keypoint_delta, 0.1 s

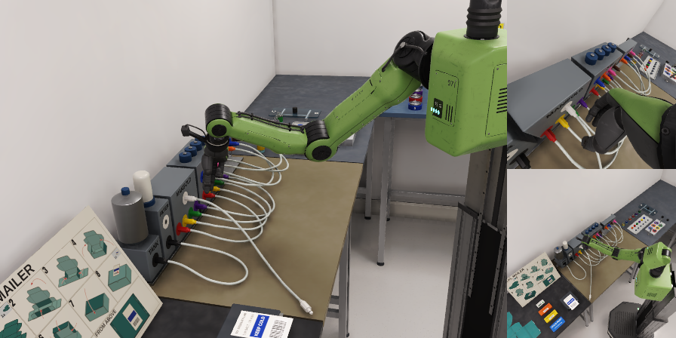R -169 695 1349, -18 94 -29, -2 29 96, 27, tips 15 26 124, 24 67 125, 6 68 125, -10 41 66. Base. Camera 1720, -3 43 90, 100 6 0

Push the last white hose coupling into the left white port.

R507511466532500491508501496t500499501i501500500m500501500r500500500 B500500500
